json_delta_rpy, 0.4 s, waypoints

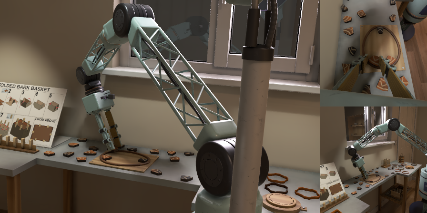R 623 -573 57, -43 7 -90, 17 98 0, 45. Base. Camera -64 946 586, 29 -93 -21, -95 -31 5

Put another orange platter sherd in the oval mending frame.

{"arm": {"position": {"x": -1.0, "y": 3.1, "z": -7.3}, "rotation": {"roll": 0.0, "pitch": 0.1, "yaw": 0.0}, "grip": 0.24}, "base": {"forward": -0.1, "left": 0.0, "turn_left": 0.0}}
